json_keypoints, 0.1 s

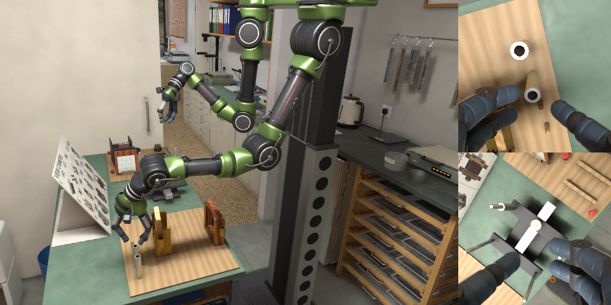R 431 -331 1184, 25 0 -97, -74 -64 -19, 26, tips 0 -22 145, 12 21 146, -12 21 147. L 654 219 988, 0 0 -100, 94 -34 0, 29, tips 0 24 145, 12 -23 147, -12 -23 147. Base. Camera 723 1063 1605, -37 -85 -38, -92 39 4
{"right": {"points": [400.4, -330.9, 1300.5, 447.7, -316.3, 1188.9, 414.0, -345.6, 1180.0], "thumb": [0.0, -21.8, 145.2], "index": [11.5, 21.0, 146.4], "middle": [-11.5, 20.6, 146.7]}, "left": {"points": [653.7, 218.3, 1107.7, 677.2, 210.1, 987.7, 630.9, 227.0, 987.6], "thumb": [0.0, 23.7, 145.4], "index": [11.5, -22.8, 146.8], "middle": [-11.5, -22.7, 146.9]}, "base": [0.0, 0.0, 0.000]}

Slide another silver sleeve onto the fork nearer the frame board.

{"right": {"points": [400.5, -330.8, 1300.6, 447.9, -316.2, 1188.9, 414.1, -345.6, 1180.1], "thumb": [0.0, -21.0, 145.1], "index": [11.5, 21.3, 146.4], "middle": [-11.5, 20.5, 146.7]}, "left": {"points": [654.9, 220.0, 1095.8, 678.5, 210.7, 975.9, 631.8, 227.7, 975.7], "thumb": [0.0, 23.9, 145.9], "index": [11.5, -22.9, 147.0], "middle": [-11.5, -23.0, 146.9]}}
